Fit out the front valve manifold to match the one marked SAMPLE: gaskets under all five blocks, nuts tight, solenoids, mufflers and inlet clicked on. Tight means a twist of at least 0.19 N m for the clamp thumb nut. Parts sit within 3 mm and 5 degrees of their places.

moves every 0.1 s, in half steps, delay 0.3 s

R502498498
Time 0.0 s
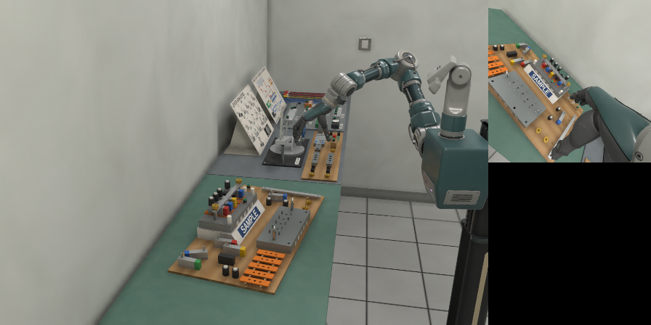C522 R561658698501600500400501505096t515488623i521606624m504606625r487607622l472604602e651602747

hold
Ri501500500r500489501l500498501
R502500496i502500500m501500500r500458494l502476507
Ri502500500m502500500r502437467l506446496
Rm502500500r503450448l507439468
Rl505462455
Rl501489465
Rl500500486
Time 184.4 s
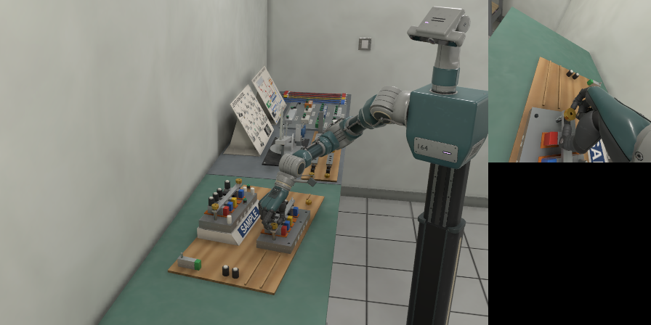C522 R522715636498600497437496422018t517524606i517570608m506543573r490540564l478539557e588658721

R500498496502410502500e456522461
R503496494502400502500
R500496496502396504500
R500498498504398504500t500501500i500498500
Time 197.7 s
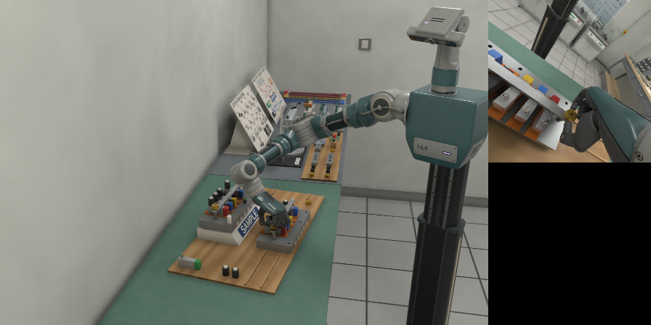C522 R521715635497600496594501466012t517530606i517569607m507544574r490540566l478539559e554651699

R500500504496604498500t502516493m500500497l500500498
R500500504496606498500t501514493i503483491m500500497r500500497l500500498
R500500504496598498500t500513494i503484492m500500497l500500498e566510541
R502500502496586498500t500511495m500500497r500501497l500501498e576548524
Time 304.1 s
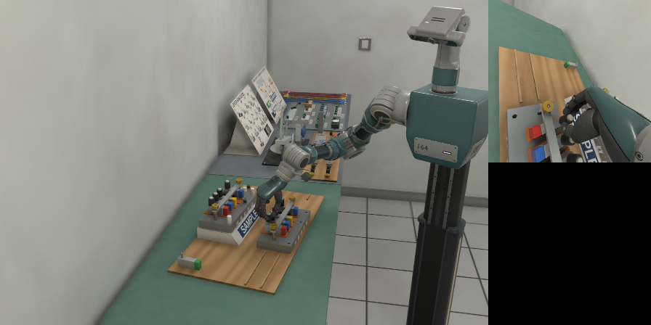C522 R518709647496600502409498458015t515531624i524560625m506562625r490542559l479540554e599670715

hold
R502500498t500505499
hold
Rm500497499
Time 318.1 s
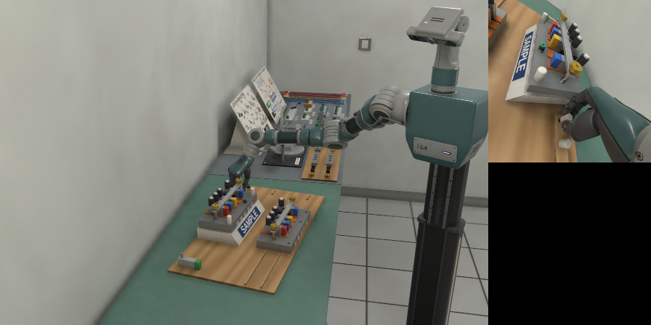C522 R493720727500600500423500436007t515535623i524558625m506557625r490540562l479539555e587661719

R529452477500486500500t501510497i499494498m499495498l500501498
R537460472500482498500
R546468467498478498500r499501499l500501499
R554478462498474500500
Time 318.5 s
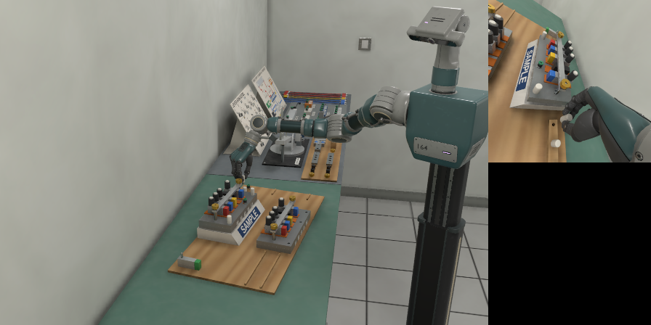C522 R496706725499600501426500433008t515535624i524558625m507557625r491540559l479540553e591657723

R565490457498470500500
R572496449500466498500r500501499
R576498446500462498500
R580500444498460500500
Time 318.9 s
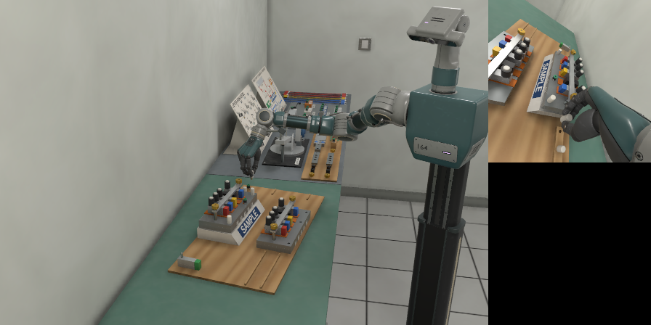C522 R505699718500600501438500422008t515535624i524558625m506557625r490542557l478541551e598657725

R580500444498460498500e541514494
R580500444498462498500e536524486
R581500442498462498500
R581502442498460498500
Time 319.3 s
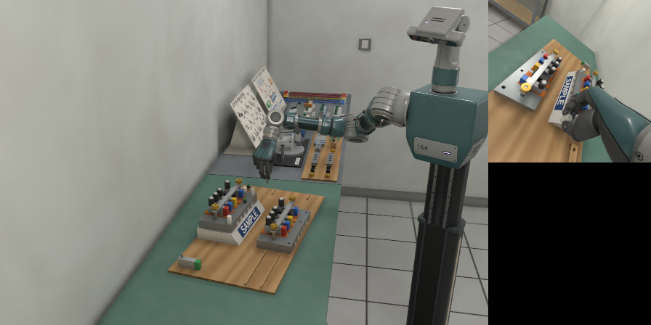C522 R519698709499600501458501409008t515535624i524558625m506557625r490542556l478541551e609659726

R576504446498462498500
R572510449498464500500
R561520456500470500500
R548530465500476498500
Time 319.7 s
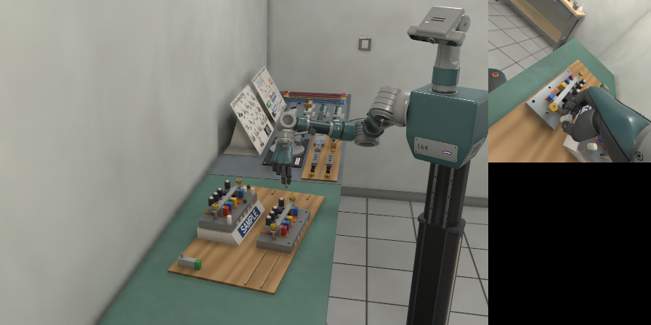C522 R539698696500600501489501401008t515535624i524558625m506557625r490542556l478541551e618662724

R533542475498484498500
R520550486498492498500
R509548493500496500500
R504540496
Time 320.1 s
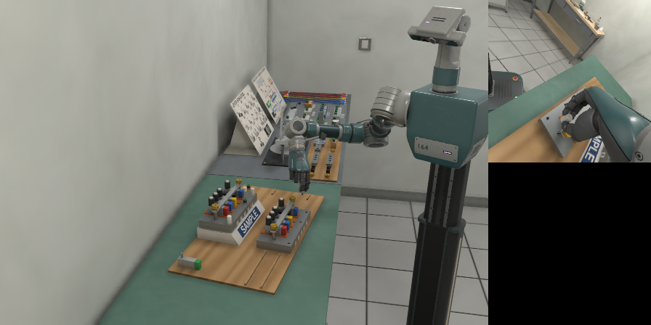C522 R552702688499600501512501401008t515535624i524558625m506557625r490542556l478541551e625663723

R502522496
hold
R500500498
hold
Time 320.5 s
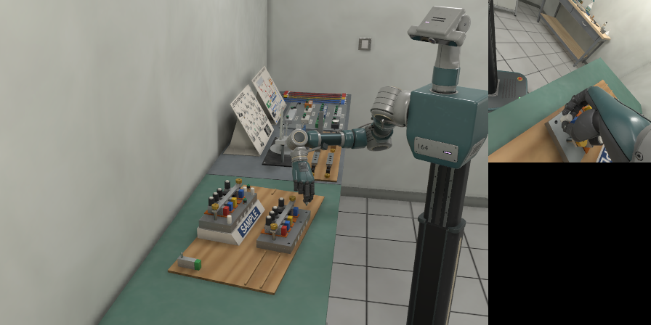C522 R555712686500600500516500401008t515535624i524558625m506557625r490542556l478541551e627665721

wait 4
R500504496
R501508494502500502500
R500514496
R502518496
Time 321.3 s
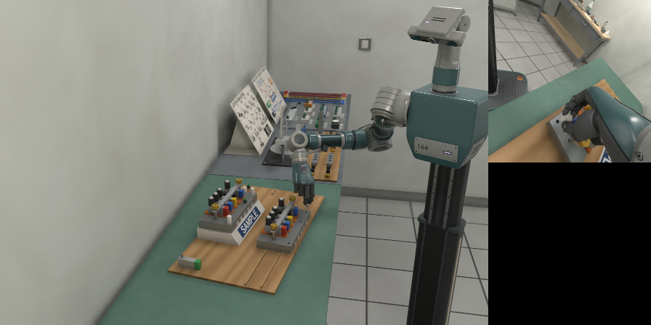C522 R555713686500600500516500401008t515535624i524558625m506557625r490542556l478541551e627666720

R500518498
R500514498
R500512498
R502510496
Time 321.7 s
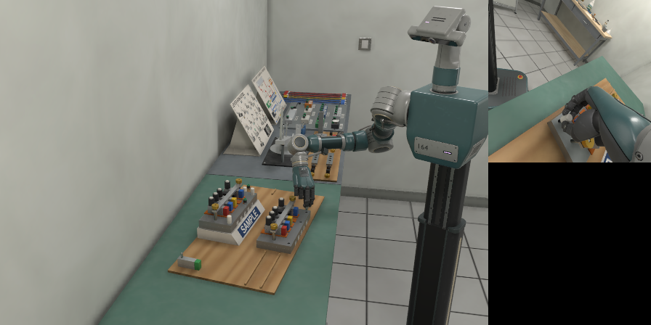C522 R555717686499600501516501401008t515535624i524558625m506557625r490542556l478541551e628666720

R500510496
R500508498
R500506498
hold
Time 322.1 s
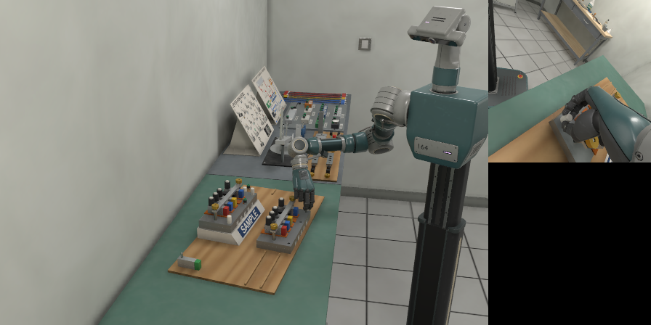C522 R555719686499600501516501401008t515535624i524557625m506557625r490542556l478541551e628667719

Rt500510497i498494498r500501499l500501500
hold
Rt500508498i499495499m500497499
Rt500503499i500498499m500499499r500499500l500499500
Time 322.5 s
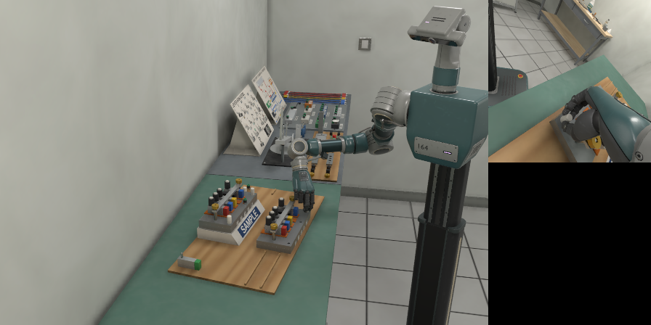C522 R555721686499600501516501401008t515535624i524558625m506557625r490542556l478541551e628668719

Rt501500500i501500500m500501500
Rt501499500i500502500m500501500
Rt501498500i500502500m500502500
Rt500497500i500503500m500502500
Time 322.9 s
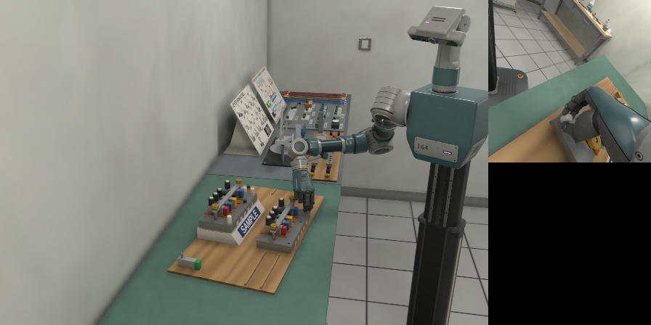C522 R555721686499600501516501401009t514534624i524558625m506558625r490542556l478542551e628668719

Rt500495500i500505500m500506500r500500502l501500501
Rt500497500r500499504
Ri499503500r500499507l501499505
Rt500499500r500499506l500499503
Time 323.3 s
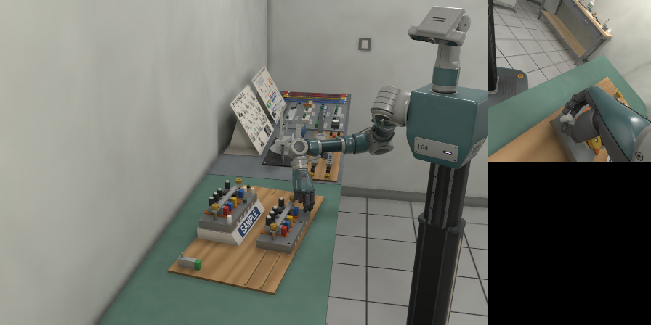C522 R555721686499600501516501401014t515531624i525561625m506560625r490542556l478541551e628668719

R500498498l501498504
R500494498r500500502l501498503
R500490498r500500502
R500484498r500500502l500500502
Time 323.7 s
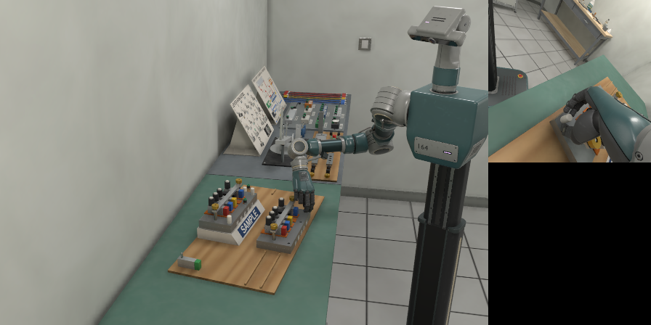C522 R555721686499600501516501401021t515529624i524565625m506565625r490541562l479540555e628668719

R502478498500500498500t500502500i500497500m500497500l500501502
R502474496498500498500t500504500i500495500m500495500
R500476496498500498500i500495500
R500486498t500503501i500495500m501495500
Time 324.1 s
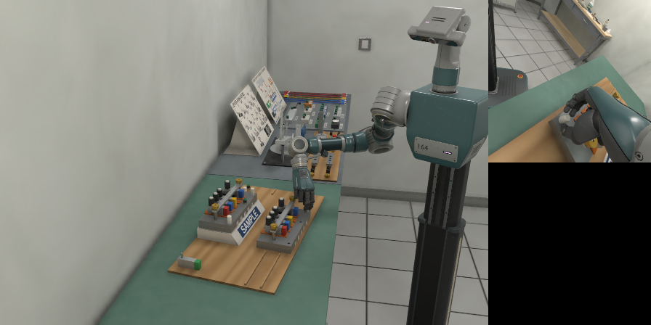C522 R555718686499600501516501401022t515528624i524565625m506565625r490540565l479538558e628667719

R500498498t500503501i500495500m501495500
R500504498t500504500i500495500m500495500
R500506498t500506500i500494500m500495500
R500506496t500506500i500494500m500495500
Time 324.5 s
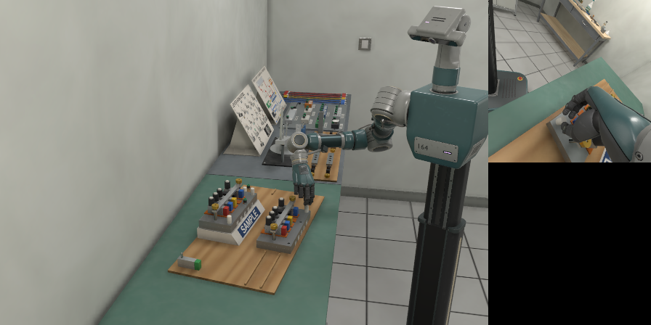C522 R555714686500600500516500401011t515532625i524558626m506559625r490541566l479539559e627666720

R500508496t500505500m500496500
R500510498t500506500
R502516498t500506498i499497499m500497499
R502518500t501512495i498494497m499496498r500500498l500500498
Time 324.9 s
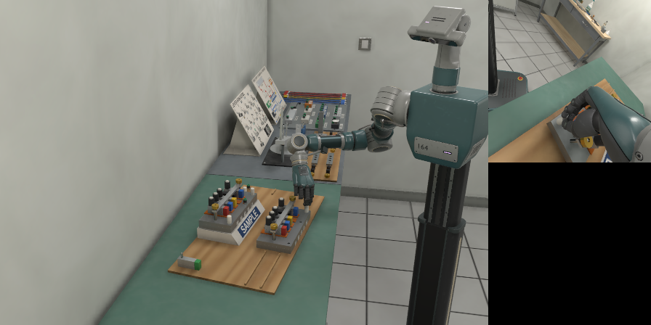C522 R555715686500600500516500401000t515539625i524552626m507552625r490541566l479539559e627666720

R502522500t502517493i498493497m499494498r500500497
R500522502t502518493i498491497m499493498l501500497
R500524500t502512496i499494498m500496500r500500497
Rt501507498i499497499m501499501r500500497l500500498
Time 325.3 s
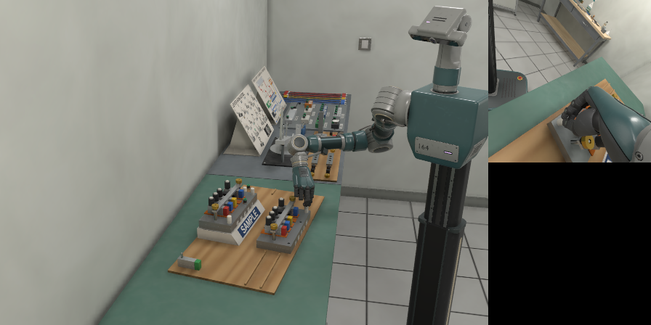C522 R555716685500600500516500401000t515541624i523549625m506549623r490541565l479539558e627666720

Rt501508498i499497499l500501498
Rt501510497m500499500r499501498
Rt501511496i498495498m500498500l500501499
R502520500
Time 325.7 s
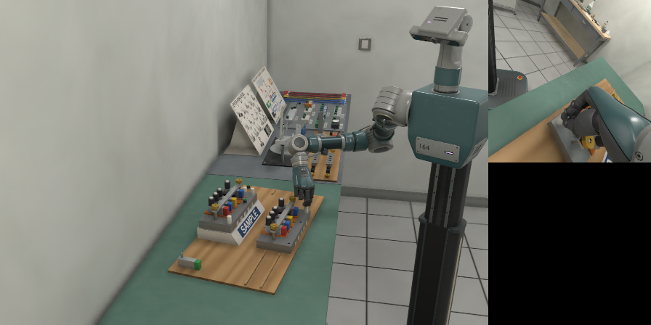C522 R555717685499600500516500401000t515541624i524548625m506547623r490540561l479539556e627667720

R502498500t501513496i498494498m500497500
R500472500t501513495r500501499
R496448502500504500500t501506497i499499499m500502500r500500501l500500501
R493438505500506500500t500494499i501510501m500511500r500500502l501499503
R485448512500512500500t500486500i501518501m501517501
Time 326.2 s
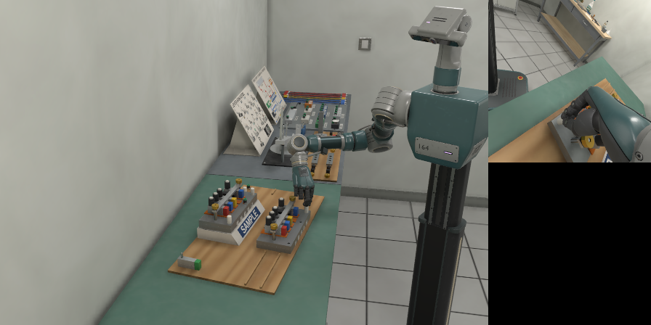C522 R555716686500600500516500401000t515542624i524548625m507549624r490541560l478540554e627666720

R474464519500518500500t500485501i501517501m501516502r500500502l500500502
R465484528500524500500i500512500m499510501r500500502l500500502
R456498535500528500500i499505499m499504500r500500502
R449508543500532500500r500500502
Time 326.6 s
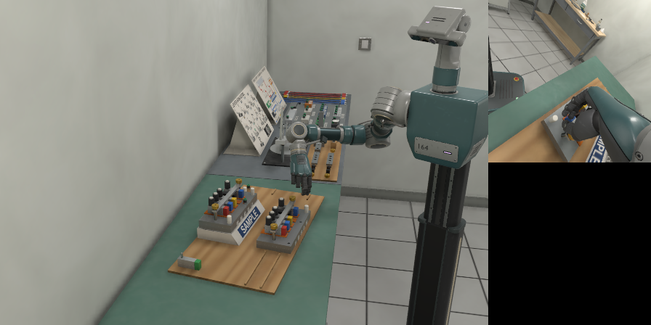C522 R552704688500600500509500400013t515533624i524560626m507561625r490541562l479540557e626663722

R444512548500536500500r500500502l500500501
R442514550502538500500
R441514548502538500500r500499501
R442516548502538500500r500499501
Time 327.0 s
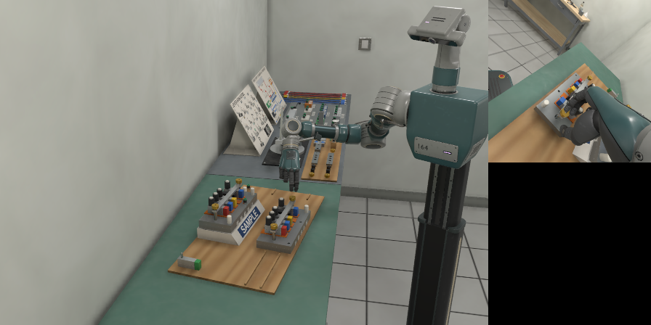C522 R542704697500600499487499401027t515526624i523568625m506568625r490541564l479540558e623664722

R442516548502538500500
R444514550502538502500
R442514550502538502500
R442514550502538500500
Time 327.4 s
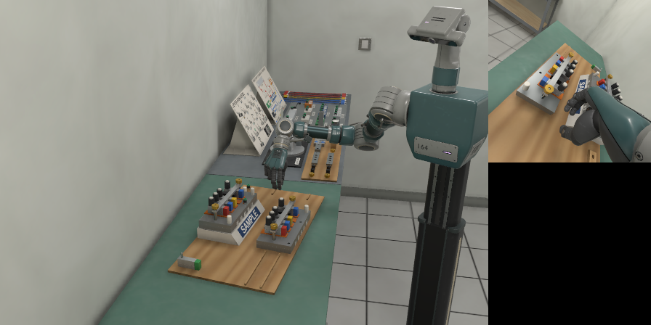C522 R531707707501600499463500407027t515526624i523568625m506568625r490540566l478540559e617665722

R442514548504538500500
R442514548504538500500
R442514548502536502500
R444514548502536502500
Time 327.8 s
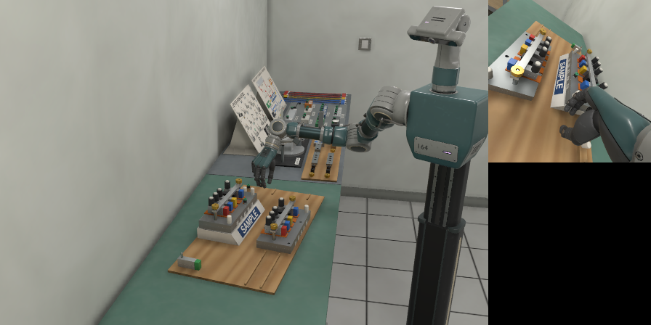C522 R517711720501600499435500424027t515526624i523568625m506568625r490540566l478540559e609666721

R449514545504536500500
R456514537504530500500
R465516528502524500500
R478520516502514500500
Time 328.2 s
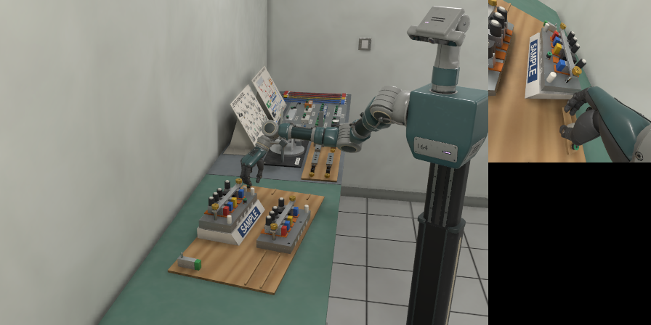C522 R504714731500600499417500445027t515526624i523568625m506568625r490540566l478540559e601665720

R491522507502508502500
R498514502
R502504498
hold
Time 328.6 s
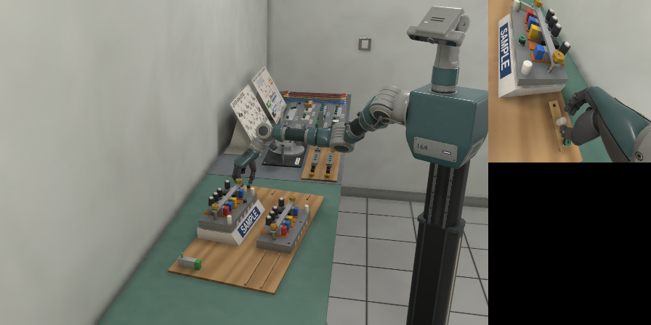C522 R497718737501600499409501458027t515526624i523568625m506568625r490540566l478540559e593665718

hold
hold
R500500498
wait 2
R502498496
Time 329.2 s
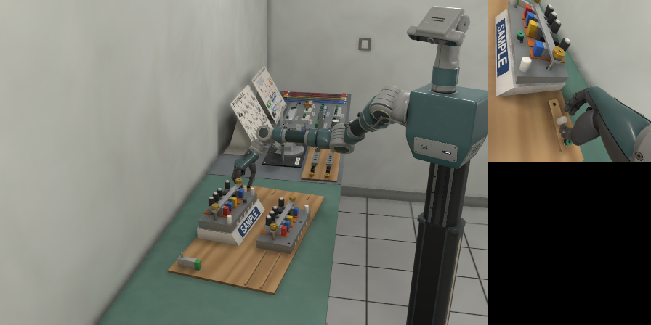C522 R497719737500600500409500459027t515526624i523568625m506568625r490540566l478540559e593665718

hold
R502500498
R502512498
R502522496502498500500
R502524496
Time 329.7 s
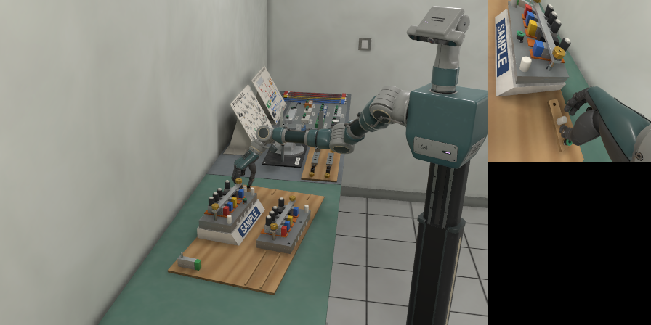C522 R497719737500600500409500459027t515526624i523568625m506568625r490540566l478540559e593665718

R500520496
hold
R502502496
hold
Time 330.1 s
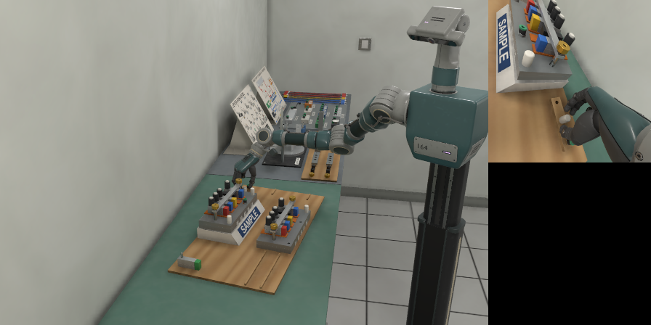C522 R497723737500600500409500458027t515526624i523568625m506568625r490540566l478540559e593666717

Rt500505500i500495500m500495500
R500498498i500490500
Rt500505500i500493500m500495500
Rt500504500i500495500m500495500
